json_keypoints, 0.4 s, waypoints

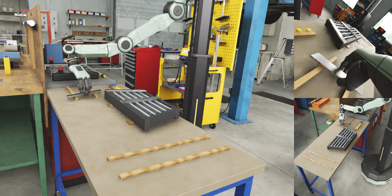R 601 326 32, 0 0 -100, -75 66 0, 23, tips 20 35 148, 31 77 150, 9 76 150, -13 49 75. Base. Camera 206 1646 398, 1 -96 -28, -100 -3 5
{"arm": {"points": [601.4, 326.1, 151.9, 617.5, 312.0, 31.8, 584.9, 340.5, 31.9], "thumb": [19.9, 34.5, 148.4], "index": [30.5, 77.4, 149.8], "middle": [8.5, 76.5, 150.2], "ring": [-13.2, 48.5, 75.5]}, "base": [0.0, 0.0, 0.000]}

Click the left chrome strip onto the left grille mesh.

{"arm": {"points": [586.8, 351.3, 196.8, 597.5, 342.0, 76.7, 575.7, 360.9, 76.8], "thumb": [21.1, 51.2, 143.9], "index": [29.7, 70.7, 147.9], "middle": [8.0, 67.1, 146.8], "ring": [-13.2, 49.6, 70.4]}, "base": [0.0, 0.0, 0.001]}
